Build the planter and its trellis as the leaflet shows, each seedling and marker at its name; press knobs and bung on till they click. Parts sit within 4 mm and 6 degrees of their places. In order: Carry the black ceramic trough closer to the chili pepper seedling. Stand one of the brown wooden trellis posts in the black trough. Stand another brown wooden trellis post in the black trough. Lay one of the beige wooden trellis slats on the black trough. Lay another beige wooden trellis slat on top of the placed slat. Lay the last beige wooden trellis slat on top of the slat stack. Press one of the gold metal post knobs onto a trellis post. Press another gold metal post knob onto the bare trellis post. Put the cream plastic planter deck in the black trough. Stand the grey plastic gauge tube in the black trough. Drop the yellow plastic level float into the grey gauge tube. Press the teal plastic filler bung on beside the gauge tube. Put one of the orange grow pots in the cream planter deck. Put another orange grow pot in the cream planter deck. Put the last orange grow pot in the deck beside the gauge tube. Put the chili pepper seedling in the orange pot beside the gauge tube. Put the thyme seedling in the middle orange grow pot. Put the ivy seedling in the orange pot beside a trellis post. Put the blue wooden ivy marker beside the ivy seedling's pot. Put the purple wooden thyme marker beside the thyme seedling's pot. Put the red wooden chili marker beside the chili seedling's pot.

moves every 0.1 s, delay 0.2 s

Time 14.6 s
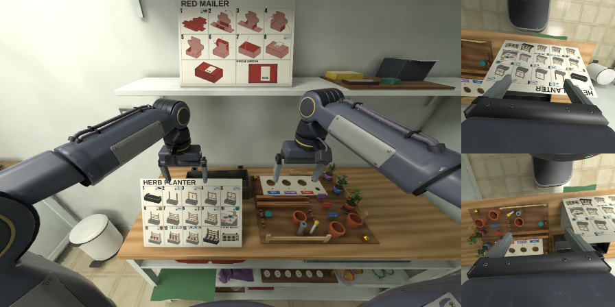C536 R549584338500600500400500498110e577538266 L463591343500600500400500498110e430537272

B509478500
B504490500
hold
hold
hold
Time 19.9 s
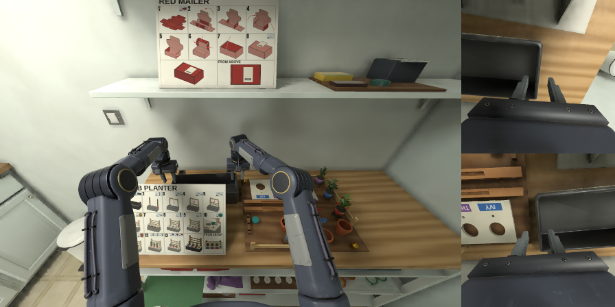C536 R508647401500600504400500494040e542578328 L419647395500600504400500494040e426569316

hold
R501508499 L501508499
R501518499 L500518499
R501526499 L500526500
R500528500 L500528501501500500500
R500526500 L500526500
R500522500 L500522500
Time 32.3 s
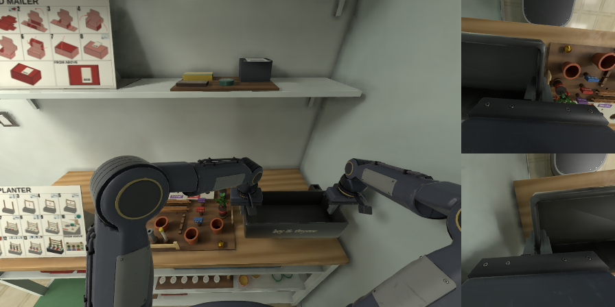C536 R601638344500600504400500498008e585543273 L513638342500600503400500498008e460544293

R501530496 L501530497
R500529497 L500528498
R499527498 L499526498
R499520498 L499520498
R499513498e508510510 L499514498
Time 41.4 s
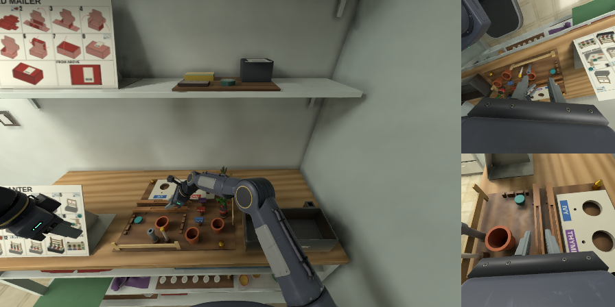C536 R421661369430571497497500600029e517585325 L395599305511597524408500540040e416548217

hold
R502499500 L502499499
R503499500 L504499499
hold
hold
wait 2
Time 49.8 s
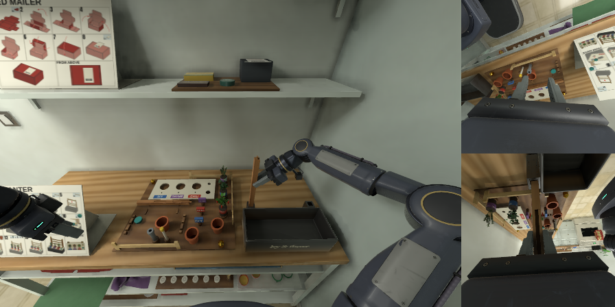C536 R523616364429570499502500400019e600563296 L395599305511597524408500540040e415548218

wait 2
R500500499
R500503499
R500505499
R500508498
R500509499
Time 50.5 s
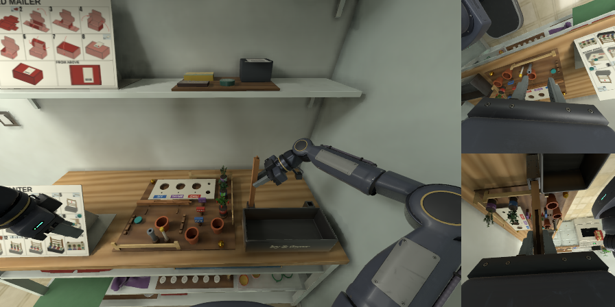C536 R523616364429571499502500400019e600563296 L395599305511597524408500540040e415548218

R500500500
hold
R500500499
hold
hold
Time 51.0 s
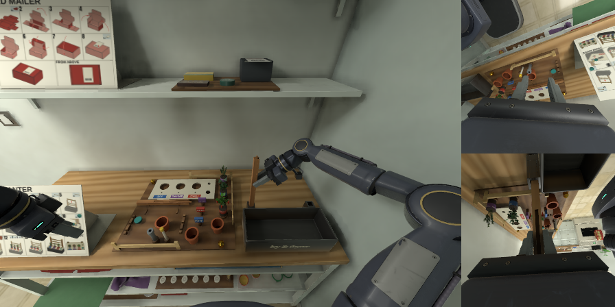C536 R523616364429570498502500400019e600563296 L395599305511597524408500540040e415548217

hold
R500498498
R500496498
hold
hold
hold
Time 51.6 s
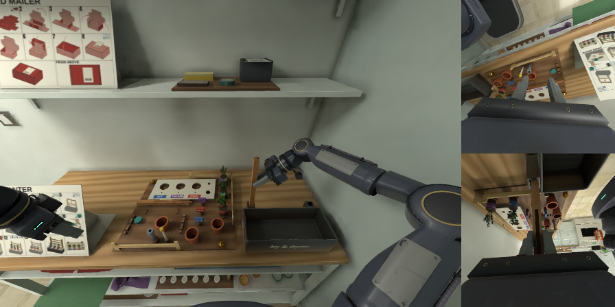C536 R523615364429571499502500400019e600563295 L395599305511597524408500540040e415548217

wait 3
R500500499
R500503499
R500505499
R500505499
R500507499
R500499499
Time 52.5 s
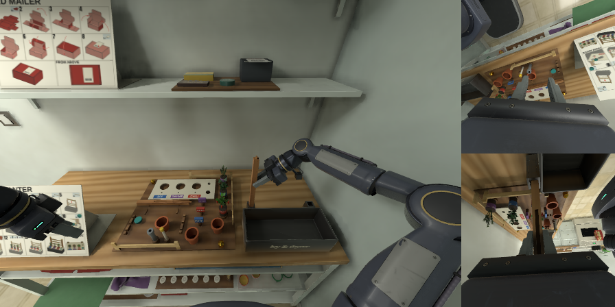C536 R523616364429570499502500400019e600563296 L395599305511597524408500540040e415548218

hold
hold
hold
hold
hold
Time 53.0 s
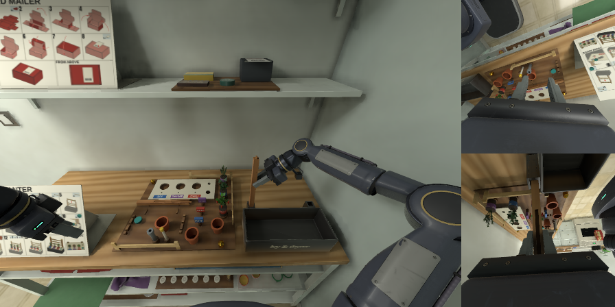C536 R523616364429571499502500400019e600563296 L395599305511597524408500540040e415548217

R501498500
R502496501
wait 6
R500500499
R500502499
R500505499
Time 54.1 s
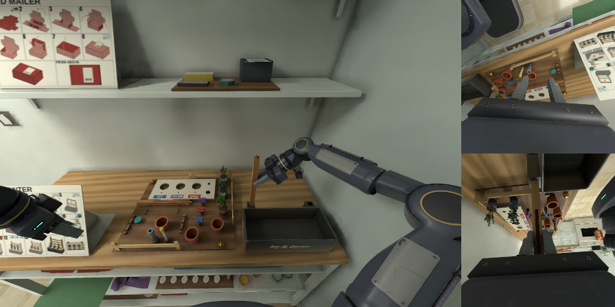C536 R523615364429571499502500400019e600563296 L395599305511597524408500540040e415548217

R500506498
R501505498
R501503498
hold
hold
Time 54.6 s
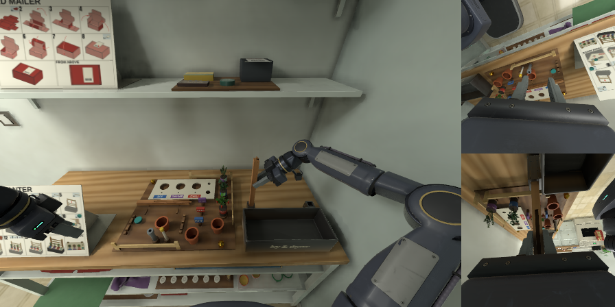C536 R523617364429570499502501400019e601564296 L395599305511597524408500540040e415548217

hold
R500510498
R500520498
R500526498499500499500
R500525498
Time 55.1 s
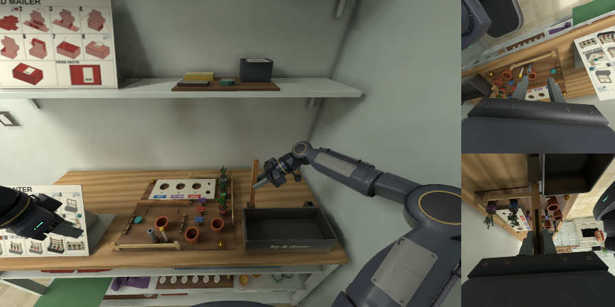C536 R523620364429570499502501400019e601564296 L395599305511597524408500540040e415548218

R500522497
R500516497
R500511497
R500508498
R501504498
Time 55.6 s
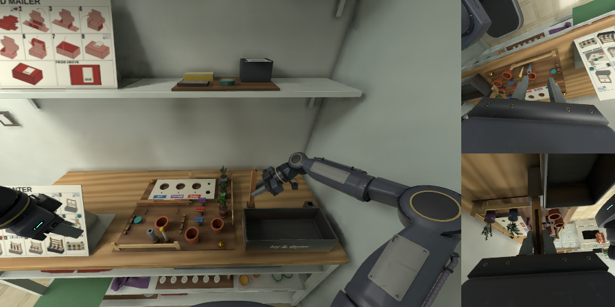C536 R522631364429571499502501400019e602568299 L395599305511597524408500540040e415548217

hold
hold
hold
R500499497499500499510
hold
hold
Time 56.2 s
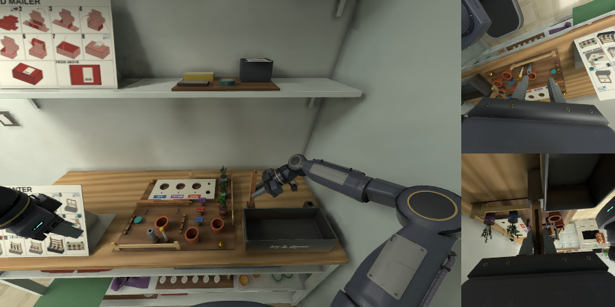C536 R523633364429571499502501400019e603569300 L395599305511597524408500540040e415548217

hold
hold
hold
R505495500
R513487500
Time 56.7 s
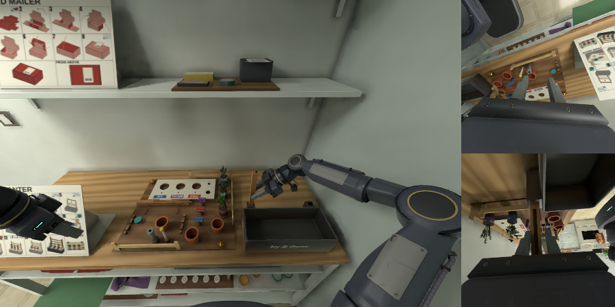C536 R523633364430571499502500400029e602569300 L395599305511597524408500540040e415548217

R517483498501500499500
R516485494501501498500
R512489487501502495500
R509493478501503490500
R501496472501503488500
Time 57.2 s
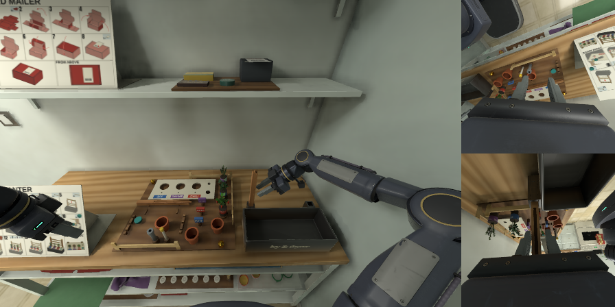C536 R529627363431573500501501400029e603566296 L395599305511597524408500540040e415548217

R491498469501503488500
R478500470502502489500
R467502473502500491500
R458504478501498494500
R454506484501497497500
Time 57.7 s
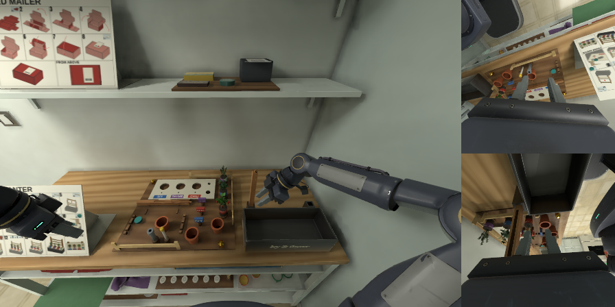C536 R524626349447585505497504400029e596552283 L395599305511597524408500540040e415548218

R448508491500497499500
R444509498499497500500
R439511506499497500500
R440512514499497500500
R441513521498497500500
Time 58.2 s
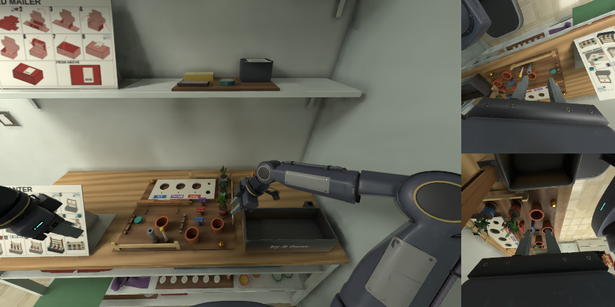C536 R495631344451587502502504400029e583553298 L395599305510597524408500540040e415548218

R446514526498498500500
R448515530498499500500
R448517532499499501500
R448519533499499501500
R448521534500500502500
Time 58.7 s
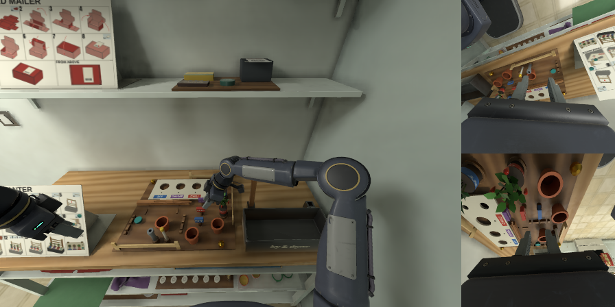C536 R469638355452587497506500400029e564562317 L395599305510597524408500540040e416548217

R450522533500501503500
R454524532501502504500
R461524529501502505500
R467522527501502506500
R476517522501502505500
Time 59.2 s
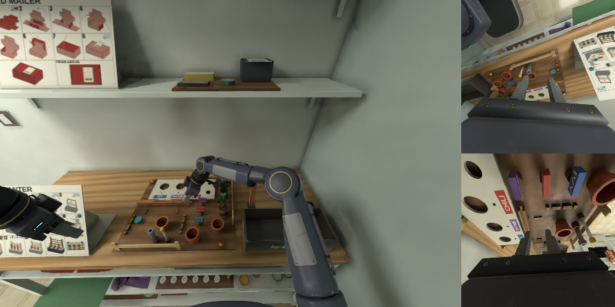C536 R443650371449586496506499400029e539581329 L395599305511597524408500540040e416548217

R484511516500502504500
R491505510
R498502505
R501500501501501501500
R502499500
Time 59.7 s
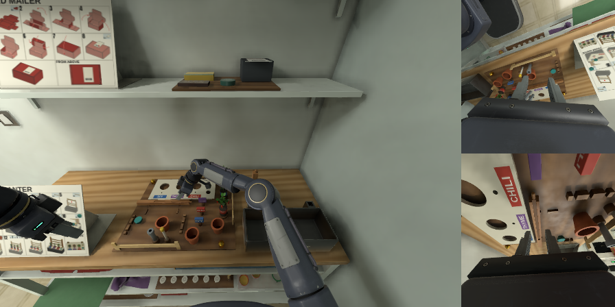C536 R432657380443582497504499400029e525596331 L395599305511597524408500540040e416548217

hold
hold
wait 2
R502499499
hold
hold
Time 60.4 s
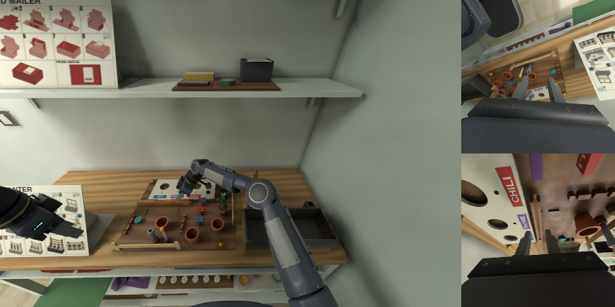C536 R432657380443582498503500400029e526596332 L395599305511597524408500540040e416548217

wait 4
R496508499
R490517499
R486523498
R486521499
R489517499
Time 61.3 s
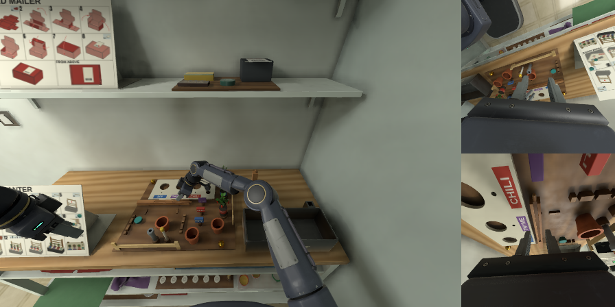C536 R430661380443582498503500400029e523598332 L395599305511597524408500540040e416548217

R493511499
R496505496
R499502494
R501501494
R501503496
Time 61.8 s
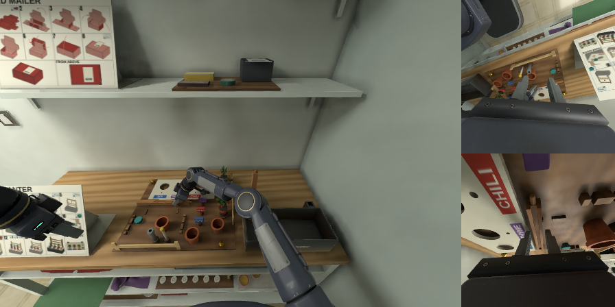C536 R425669379443582498503500400029e517605330 L395599305511597524408500540040e416548217

R501505497
R501505498
hold
R501500499
hold
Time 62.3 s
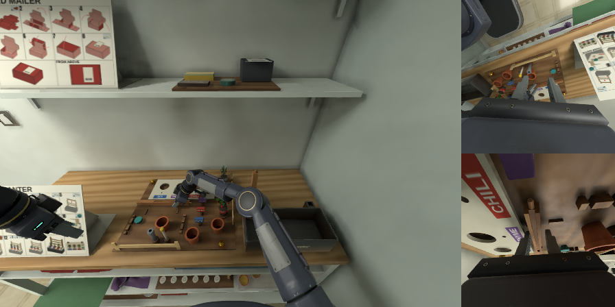C536 R425671378443582498503500400029e518605331 L395599305511597524408500540040e416548217

hold
R501499499500500500471
hold
hold
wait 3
R501493499
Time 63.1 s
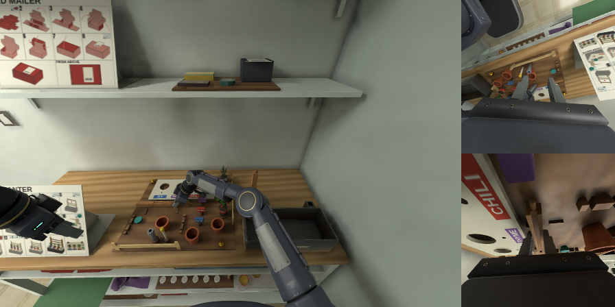C536 R425671378443582498503500400020e518605331 L395599305511597524408500540040e416548217

R501482499
R509471496500499497500
R521465492500498493500e513472499
R535461488500497489500
R545459484500496486500
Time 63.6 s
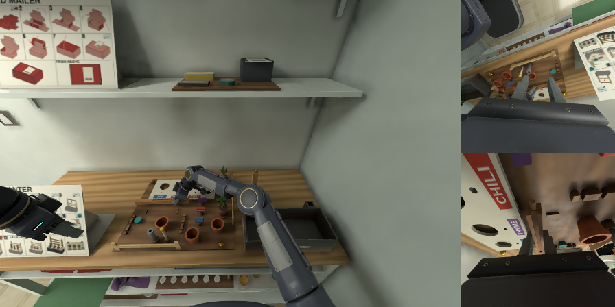C536 R429661377447585498504500400019e521597330 L395599305511597524408500540040e416548217

R552460481500496484500
R556461479500496483500
R557463479500497483500
R560464479500498483500
R560466478500498483500
